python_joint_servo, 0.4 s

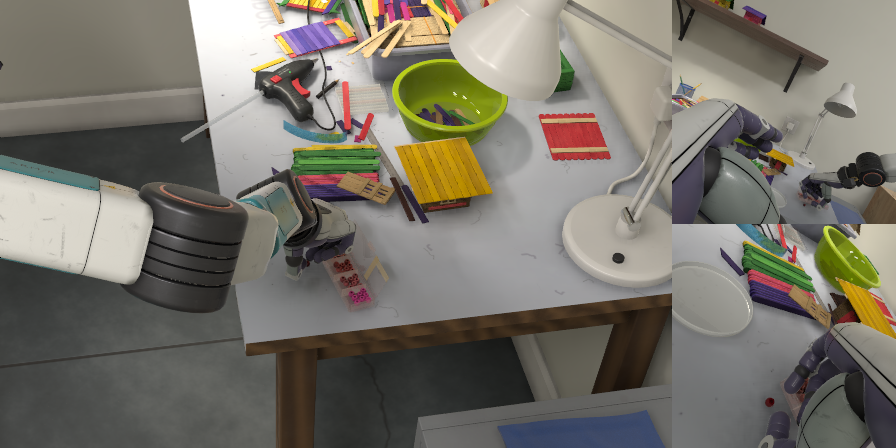R joints 66 57 -101 78 47 -23 49, 569 -366 14, 0 0 -100, 100 7 0, 5, tips 17 31 104, 18 64 105, 7 36 87, -8 31 78, -18 32 70. L joints 16 59 -48 116 -6 20 118, 393 64 221, -12 -96 -26, -92 20 -33, 93, tips 15 10 122, 21 -103 119, 4 -105 123, -13 -106 119, -28 -102 98. Torso joints 435. Camera -284 -943 1097, 60 38 -70, 57 -82 4
right.servo_j([1.155, 0.999, -1.765, 1.363, 0.828, -0.406, 0.853])
right.gripper.move(0.005)
right.move_thumb(0.017, 0.031, 0.104)
right.move_index(0.018, 0.064, 0.105)
right.move_middle(0.007, 0.036, 0.087)
right.move_ring(-0.008, 0.031, 0.078)
right.move_little(-0.018, 0.032, 0.070)
left.servo_j([0.278, 1.037, -0.839, 2.017, -0.104, 0.341, 2.062])
left.gripper.move(0.093)
left.move_thumb(0.015, 0.010, 0.122)
left.move_index(0.021, -0.103, 0.119)
left.move_middle(0.004, -0.105, 0.123)
left.move_ring(-0.013, -0.106, 0.119)
left.move_little(-0.028, -0.102, 0.098)
torso.move(0.435)

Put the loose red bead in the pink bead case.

right.servo_j([1.304, 0.959, -2.006, 1.272, 1.457, -0.216, 0.173])
right.move_thumb(0.018, 0.031, 0.103)
right.move_index(0.018, 0.065, 0.104)
right.move_middle(0.007, 0.037, 0.087)
right.move_ring(-0.009, 0.031, 0.078)
right.move_little(-0.018, 0.033, 0.070)
left.servo_j([0.280, 1.039, -0.839, 2.021, -0.103, 0.338, 2.063])
torso.move(0.433)
